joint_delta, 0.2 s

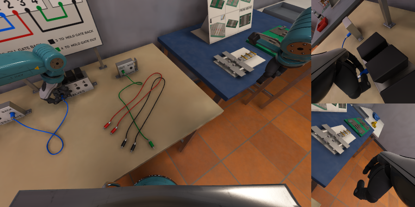R joints 94 69 -79 125 57 -110 108, 455 -382 180, 0 0 -100, 50 -87 0, 10, tips 17 29 106, 18 65 107, 6 44 74. L joints 90 53 -98 87 -106 99 -21, 495 405 28, 13 -13 -98, 53 -83 17, 0, tips 18 -36 105, 19 -56 107, 7 -45 63. Torso joints 272. Base. Head -1 56. Camera 153 -1 495, 56 -1 -83, -2 -100 0

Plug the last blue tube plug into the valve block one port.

R500499500499500500500501t500499500i500500500m500500499 L500494500483498496489500t503484491i504517488m500500500 B500500500 E501499
